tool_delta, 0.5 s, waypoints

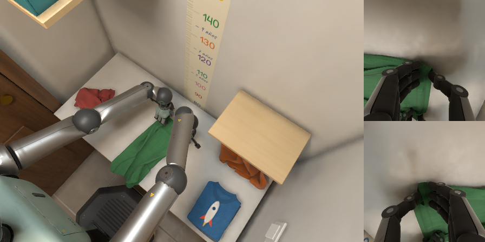R 29 1157 336, -4 100 -3, -78 -5 -63, 15, tips 0 -17 145, 23 15 147, 0 16 146, -23 16 147. L -75 1154 456, -2 100 -4, 68 4 73, 15, tips 0 17 144, 23 -16 146, 0 -16 146, -23 -16 146. Base. Camera 1176, 1 94 35, 100 -1 0

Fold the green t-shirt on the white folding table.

R500504501500500500485t500509500i500490500m500492500r500490500 L500496501500500500489t500494502i500509501m500506501r500507501 B500500500
